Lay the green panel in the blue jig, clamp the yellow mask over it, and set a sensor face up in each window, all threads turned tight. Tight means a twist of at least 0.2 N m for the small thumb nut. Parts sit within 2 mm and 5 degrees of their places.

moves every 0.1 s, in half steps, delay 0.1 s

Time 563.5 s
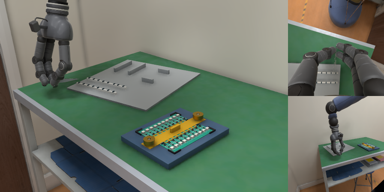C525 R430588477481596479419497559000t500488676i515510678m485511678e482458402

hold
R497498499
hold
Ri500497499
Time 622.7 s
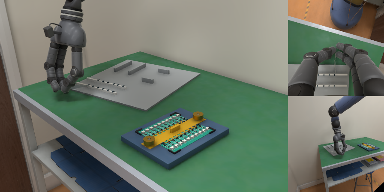C525 R438591474478594475420497560000t500488677i515510678m485510678e480451404

hold
hold
Rt500504498i500498499
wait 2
Rt500507497i500495498m500494497
Rt500511495i500491497m500491496
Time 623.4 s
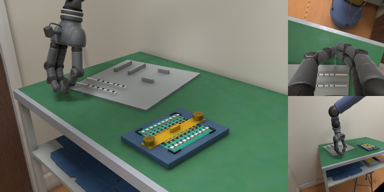C525 R438591474478594475420497560000t500489676i515510678m485510678e480451404

Rt500513494i500489496m500489495
Rt500513494
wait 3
R497496499
R497492499
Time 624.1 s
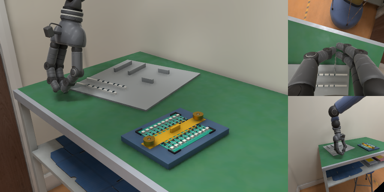C525 R438591474478594475420497560000t500490676i515509678m485509678e480451404

R498486501
R498466501
R501448497e497464490
R516434479498502501500
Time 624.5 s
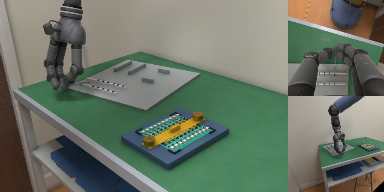C525 R438588474478594475420497560000t500490676i515509678m485509678e480450403

R532436460495504503500
R552456442493506504500
R564482430491508505500
R569496425492508507500e524496442
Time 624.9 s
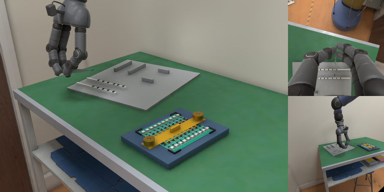C525 R445576466477594474422498562000t500490676i515509678m485509678e482441393

R571500424492508507500e521494444
R569498425491508505500
R568498423491506505500
R569496425491506505500
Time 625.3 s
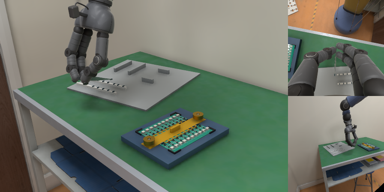C525 R460576450470591471426497567000t500490676i515509678m485509678e487440380

R569498425493508504500e514500452
R569498425493508504500e510494457
R568496423494506506500
R568498423492506507500
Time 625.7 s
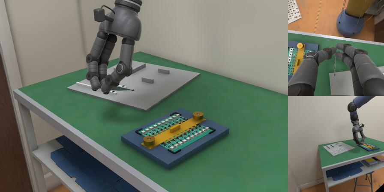C525 R475576434465588468429498571000t500490676i515509678m485509678e490439368

R568498423491508505500
R569498425491508505500e504500479
R569498427494506506500
R565502429493506504500
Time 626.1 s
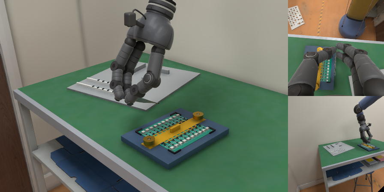C525 R490576418459585466434498575000t500490676i515509678m485509678e492439360

R556510437493506504500
R538522457
R519528477497500502500
R505520493497500499500
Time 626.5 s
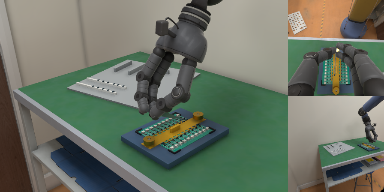C525 R502579405454582465437498578000t500490676i515509678m485509678e493441357

hold
hold
hold
hold
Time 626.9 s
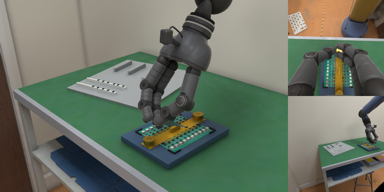C525 R503582404454582464437498578000t500490676i515509678m485509678e494443358

hold
Ri500489495m500490496
hold
hold
hold
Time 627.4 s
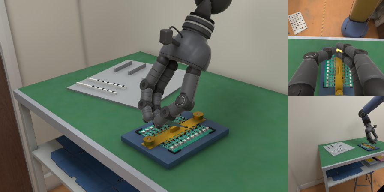C525 R503582404454582464437499578000t500490676i515509678m485509678e494443358

R497502502
R497506502
R496506500
R496502500
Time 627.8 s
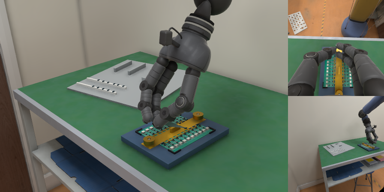C525 R503583404454582464437499578000t500490676i515509678m485509678e494444358

R496500500
hold
R498498501
R499498503
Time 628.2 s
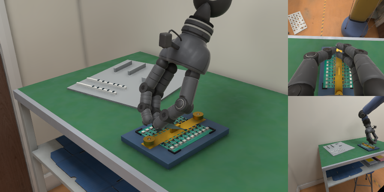C525 R502584404454582464437499578000t500490676i515509678m485509678e494444358

R499496503
hold
hold
hold
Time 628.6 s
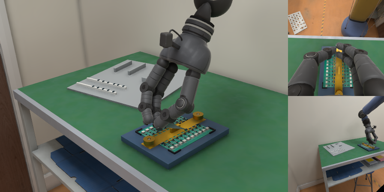C525 R503583404454582464437499578000t500490676i515509678m485509678e494444359

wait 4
R497494499
hold
R496494498
R496496498
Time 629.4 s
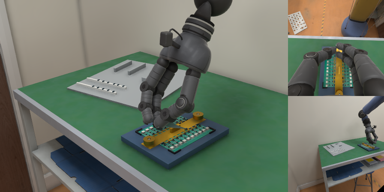C525 R503583404454582464437499578000t500490676i515509678m485509678e494444358

hold
R497498499
R497500499
hold
R497500502
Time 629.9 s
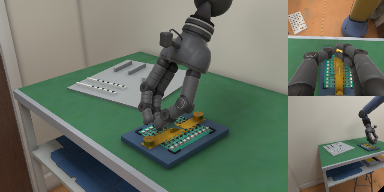C525 R503583403454582464437499578000t500490676i515509678m485509678e494444358

R498498504
R499498503
hold
hold
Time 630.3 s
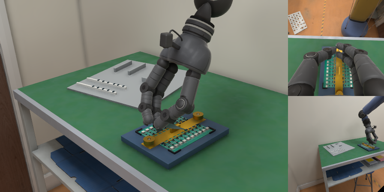C525 R503584404454582464437499578000t500490676i515509678m485509678e494445358

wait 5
R498496501t500510496i500491496m500492497
Rt500508497i500493497m500493498
Rt500507497i500494497m500494498
Rt500506498i500494498m500495498
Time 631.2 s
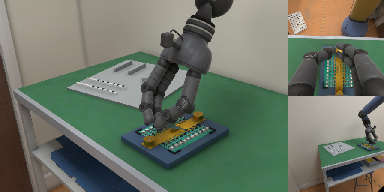C525 R503584404454582464437499578000t500489676i515509678m485510678e494445358

Ri500495498
Rt500505498m500496498
Ri500495498
Rt500505498
